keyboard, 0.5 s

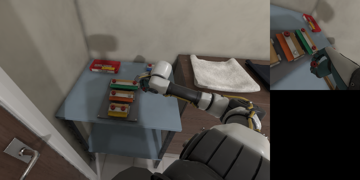R 64 524 525, 1 100 0, -39 1 92, 18, tips 16 31 124, 24 63 125, 6 64 125, -10 43 56, -22 42 51. Base. Head -39 44. Camera 611, 1 72 70, 100 -2 0

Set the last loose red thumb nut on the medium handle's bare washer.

> a58 r3 s7 k1 q44 x15
